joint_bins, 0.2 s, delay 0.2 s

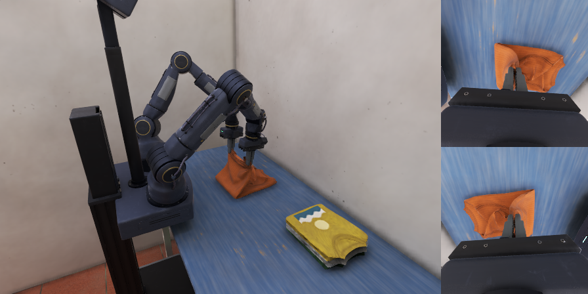R joints -6 44 17 94 -31 59 -55, 460 -73 167, -10 4 -99, -99 -10 10, 3. L joints -24 40 -11 100 -9 51 -62, 443 88 165, -10 -7 -99, 99 10 -11, 4. Torso joints 573. Base. Camera -65 -992 731, 35 84 -42, 92 -40 -4

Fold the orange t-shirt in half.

130 141 127 109 130 137 122 0 135 140 130 110 130 136 122 7 128 128 128 128
